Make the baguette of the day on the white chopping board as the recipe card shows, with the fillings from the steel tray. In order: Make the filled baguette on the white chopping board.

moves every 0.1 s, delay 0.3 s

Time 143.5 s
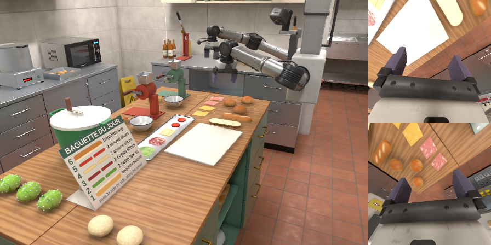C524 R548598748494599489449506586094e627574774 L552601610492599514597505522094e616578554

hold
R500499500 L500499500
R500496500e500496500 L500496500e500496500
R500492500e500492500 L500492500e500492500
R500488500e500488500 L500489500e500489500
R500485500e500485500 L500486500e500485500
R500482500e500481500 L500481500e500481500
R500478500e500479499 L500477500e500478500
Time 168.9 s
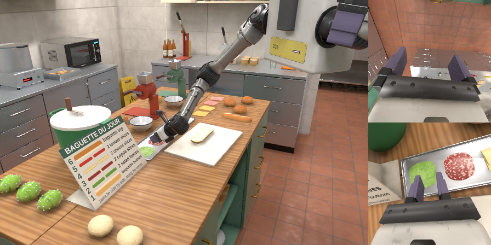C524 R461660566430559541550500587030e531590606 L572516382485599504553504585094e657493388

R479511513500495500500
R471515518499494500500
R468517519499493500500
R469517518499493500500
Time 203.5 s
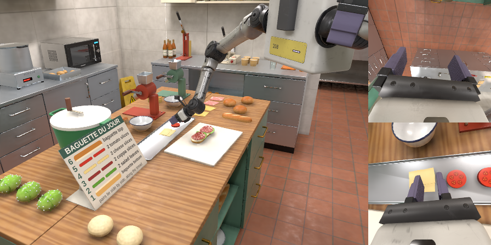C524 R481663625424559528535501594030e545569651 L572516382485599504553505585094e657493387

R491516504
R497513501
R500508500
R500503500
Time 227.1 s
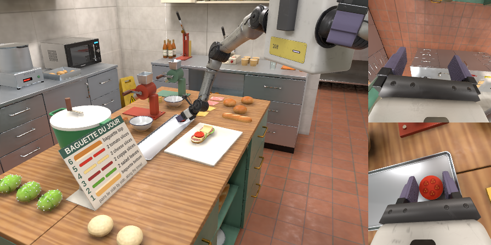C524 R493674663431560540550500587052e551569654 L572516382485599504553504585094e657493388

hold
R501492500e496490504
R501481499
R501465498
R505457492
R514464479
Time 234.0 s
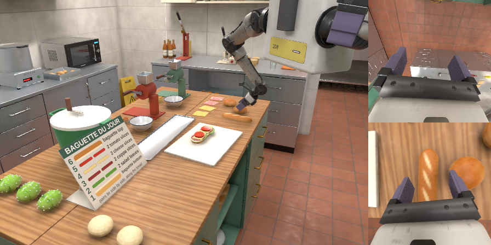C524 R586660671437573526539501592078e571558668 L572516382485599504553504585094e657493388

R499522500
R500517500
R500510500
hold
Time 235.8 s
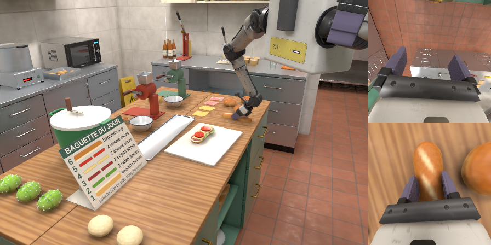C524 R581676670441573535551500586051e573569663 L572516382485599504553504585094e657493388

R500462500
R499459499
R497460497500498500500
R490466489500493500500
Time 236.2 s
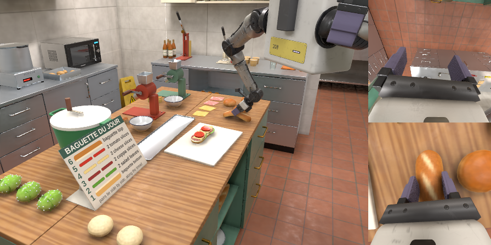C524 R581666670442573535551500586051e571562666 L572516382485599504553504585094e657493388

R483475480500487500500
R477487473500483501500
R475496470500481501500
R474501468500480500500
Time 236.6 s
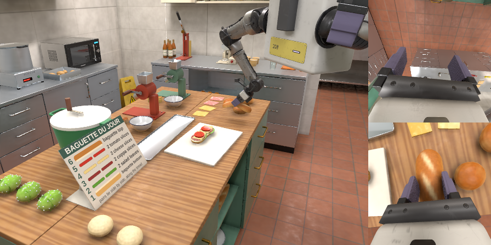C524 R579650667440573531546499589051e567549670 L572516382485599504553504585094e657493388

R474501468500480500500
R474500469499481500500
R475501469499481500500
R475501469500481500500
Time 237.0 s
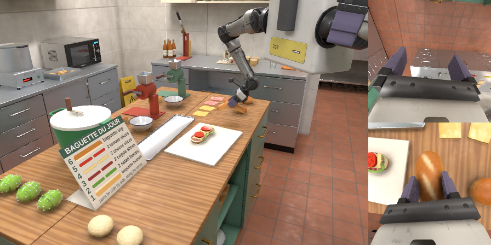C524 R568649654433573514520499598051e565545671 L572516382485599504553504585094e657493388

R475501468500480500500
R475500468500480500500
R476500469500481500500
R476500469499481500500
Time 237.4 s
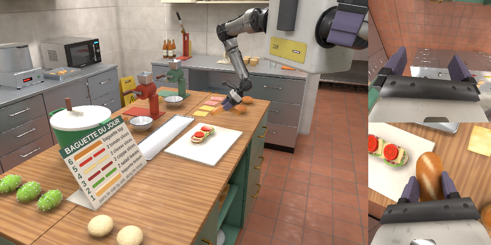C524 R557649641432573495492499600051e563543671 L572516382485599504553504585094e657493388

R476500469499481500500
R476500469500481500500
R476501468500480500500
R476501469500480500500
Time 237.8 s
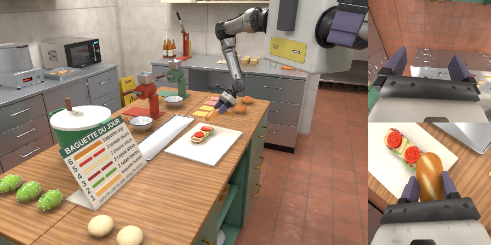C524 R547649628436573476464500593051e560542670 L572516382485599504553505585094e657493388

R476500470500481500500e489502495
R477500470500481500500e490503495
R476500469499481500500e491505495
R478501470500481499500e491507494
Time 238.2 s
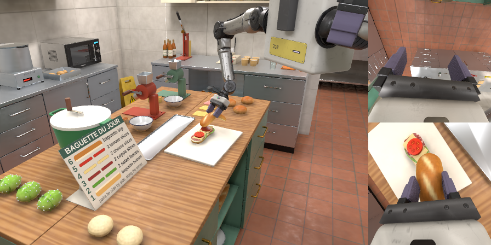C524 R537650615446573459440499580051e558542669 L572516382485599504553505585094e657493388

R478500471500482500500
R483500478500486500500
R489500485500490500500
R494500493500495500500
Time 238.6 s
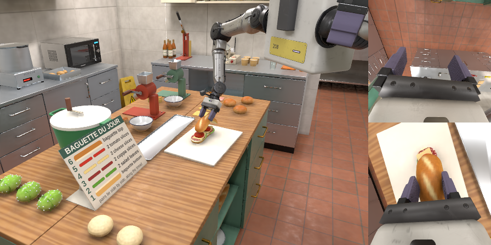C524 R527650602459573446420500560051e554544667 L572516382485599504553505585094e657493387

hold
R501500499
hold
hold
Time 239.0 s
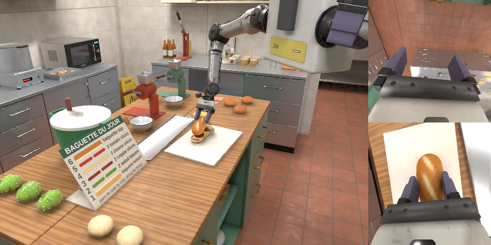C524 R523650596466573441413500550051e551547665 L572516382485599504553505585094e657493387

hold
R500501500
R500506500
R500512500
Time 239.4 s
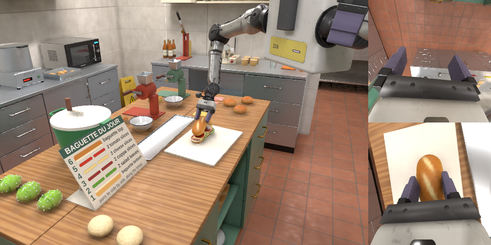C524 R523650596466573441413500550051e551547665 L572516382485599504553505585094e657493387

R500518500
R500522501
R500520500
R500516500500500500531
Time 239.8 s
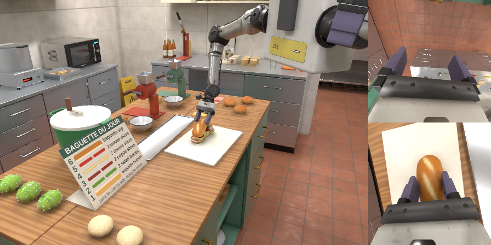C524 R523654596466573441413500550051e551549664 L572516382485599504553505585094e657493387

R500509501
R500504501
hold
hold
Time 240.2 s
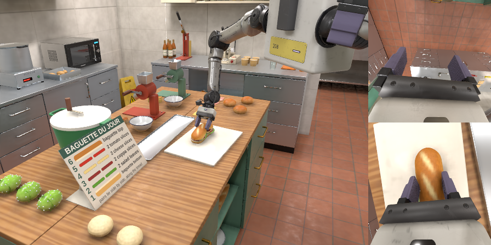C524 R523661596466573441413500550051e551555661 L572516382485599504553505585094e657493387

hold
hold
hold
hold
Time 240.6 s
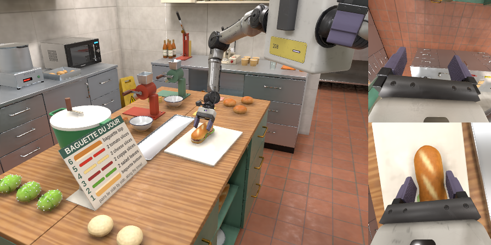C524 R523662596466573441413500550071e550556661 L572516382485599504553505585094e657493387

hold
R500493500
R500484500
R500472501
R501463503499501500512
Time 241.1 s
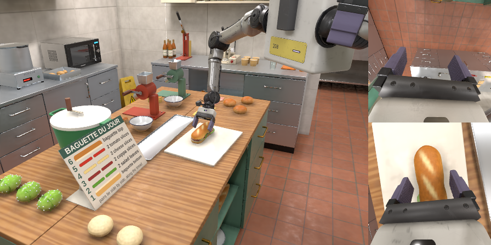C524 R523661596466573441413500550082e551556661 L572516382485599504553505585094e657493387

R505457509498502501500
R508457515497504502500
R512460521496506503500
R514464525494507504500
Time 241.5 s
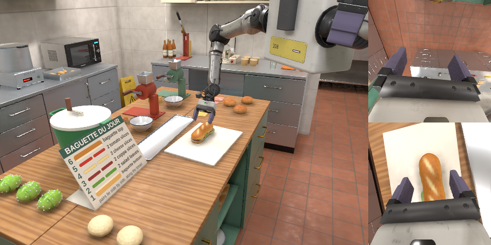C524 R523649597465573441414500551082e552547665 L572516382485599504553505585094e657493387

R516467528493508504500
R515470526494507504500
R512477520495506503500
R507485514496504502500
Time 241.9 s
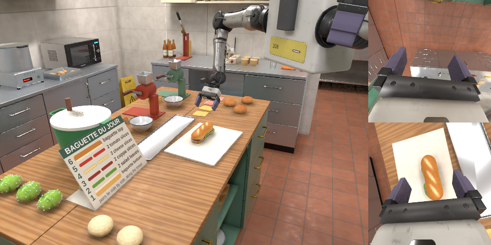C524 R528632607457567440419499558094e557531671 L572516382485599504553504585094e657493387

R504493507
hold
hold
hold
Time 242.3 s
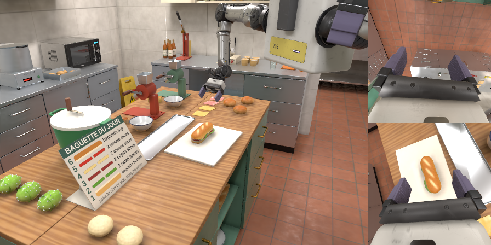C524 R533624614450562440423500564094e560520672 L572516382485599504553504585094e657493387

hold
hold
hold
hold
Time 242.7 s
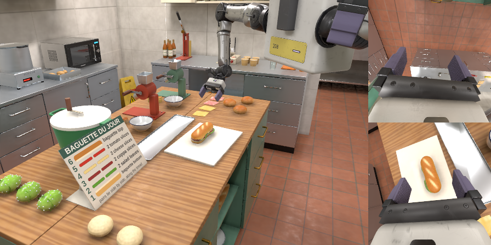C524 R533624614450562439423500564094e560519672 L572516382485599504553504585094e657493387

hold
hold
hold
hold
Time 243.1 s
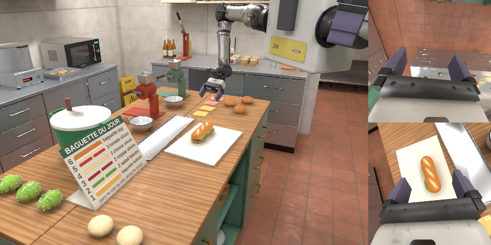C524 R533624614450562439423500564094e560519672 L572516382485599504553504585094e657493387

hold
hold
hold
hold
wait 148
done
